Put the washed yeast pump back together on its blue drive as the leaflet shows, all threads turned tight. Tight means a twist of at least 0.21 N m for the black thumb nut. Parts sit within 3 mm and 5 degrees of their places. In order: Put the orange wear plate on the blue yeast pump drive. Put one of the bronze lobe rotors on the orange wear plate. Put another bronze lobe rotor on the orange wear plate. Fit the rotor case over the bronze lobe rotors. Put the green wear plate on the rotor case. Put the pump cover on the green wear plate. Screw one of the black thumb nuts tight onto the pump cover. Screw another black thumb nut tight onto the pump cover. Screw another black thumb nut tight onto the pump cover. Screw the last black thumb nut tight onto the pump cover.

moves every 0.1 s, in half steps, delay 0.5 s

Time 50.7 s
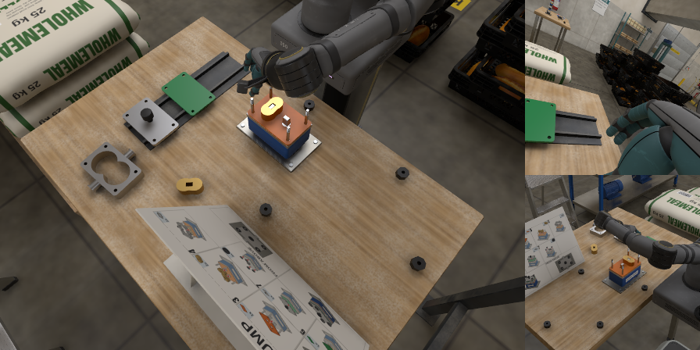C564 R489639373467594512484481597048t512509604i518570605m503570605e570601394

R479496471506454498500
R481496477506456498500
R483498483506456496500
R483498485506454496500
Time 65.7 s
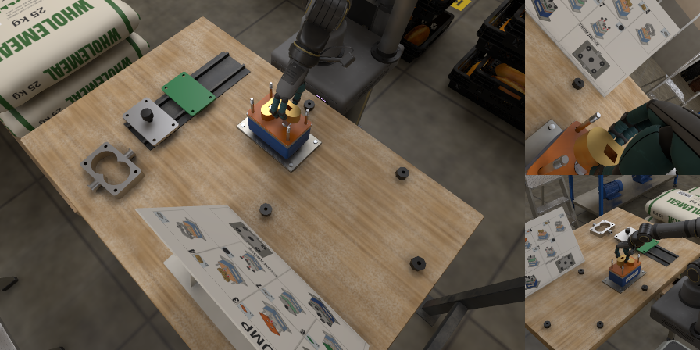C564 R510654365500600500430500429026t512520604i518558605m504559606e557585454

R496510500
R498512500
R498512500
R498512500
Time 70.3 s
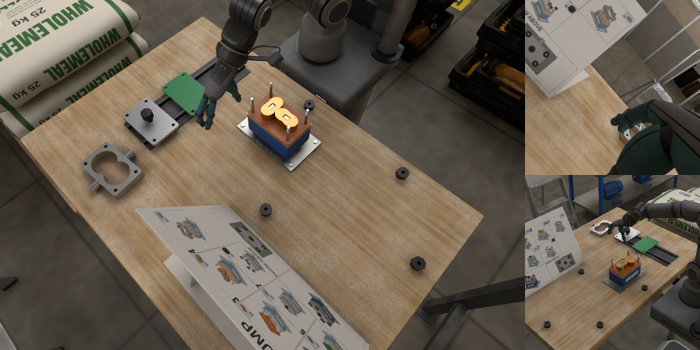C564 R471648360495600497432494427081t513489603i520588605m505590605e535582442

R381530485494496504500
R381530485494496504500
R383530487494496504500
R391534486494496504500
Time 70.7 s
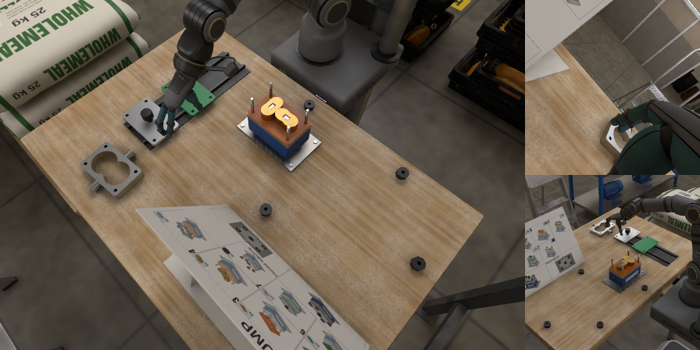C564 R449653357494600494434491426081t513489603i520588605m505590605e518586436

R407540488494498504500
R438544492
R468542495
R488528496
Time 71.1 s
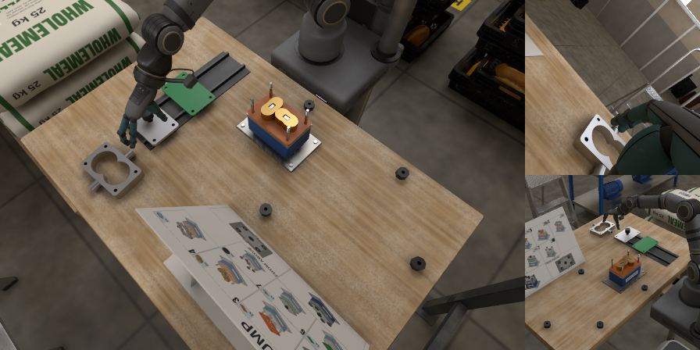C564 R427659355492599491436488424081t513489603i520588605m505590605e500596433

hold
hold
hold
hold
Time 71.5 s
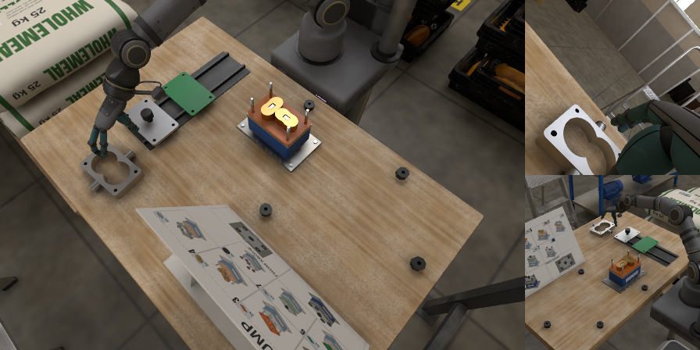C564 R409666353490599489438485423081t513489603i520588605m505590605e488610429

hold
R502498500
hold
hold
hold
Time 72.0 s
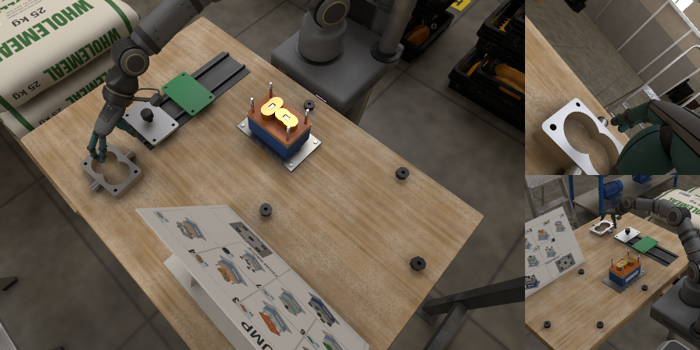C564 R408670352490599488437484424081t513489603i520588605m505590605e486612428

R500516502t500505501i500494500m500494500
R502532504498500500500t500511501i500489500m500489500
R502548504t500511501i500488500m500488500
R500550504t500513500i500489500m500488500
R500546502t500505500i500494500m500495500
R500538502t500505500i500496500m500495500
R500528500t500505500i500498500m500498500
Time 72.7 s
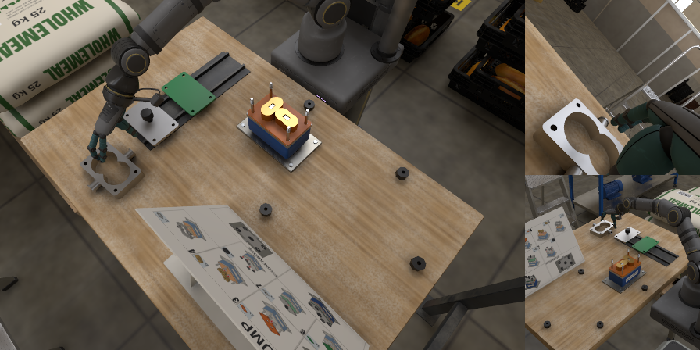C564 R408670352490599488437484424081t513490603i520587605m505589605e487612429

R500518500t500514499i500494500m500493499
R500508500t500502500i500499500m500499500
Ri500501500m500499500
hold
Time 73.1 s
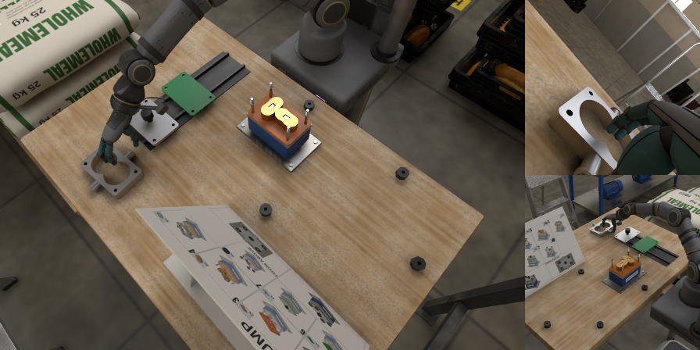C564 R408679353490599487437483424057t513504604i520572605m505575605e485614429

hold
Rt500498500
Rt500502500i500497500m500497500
R498502500t500505500i500495500m500495500
